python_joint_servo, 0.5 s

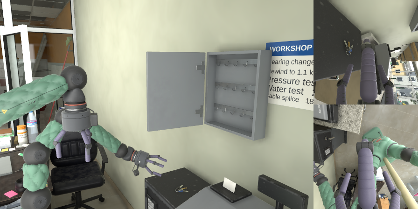R joints -53 19 3 62 -13 111 50, 338 61 376, 0 0 -100, 0 -100 0, 102. L joints 56 -8 28 99 -84 -48 138, 485 566 120, 96 1 -28, 28 7 96, 79. Torso joints 89. Camera 758 -539 670, -26 95 -18, 96 27 0
right.servo_j([-0.924, 0.329, 0.059, 1.087, -0.224, 1.943, 0.871])
right.gripper.move(0.102)
left.servo_j([0.979, -0.144, 0.489, 1.726, -1.474, -0.837, 2.402])
left.gripper.move(0.079)
torso.move(0.089)

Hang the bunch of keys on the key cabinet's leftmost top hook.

right.servo_j([-0.924, 0.328, 0.059, 1.088, -0.224, 1.942, 0.872])
left.servo_j([0.757, -0.132, 0.639, 1.484, -1.009, -0.302, 1.735])
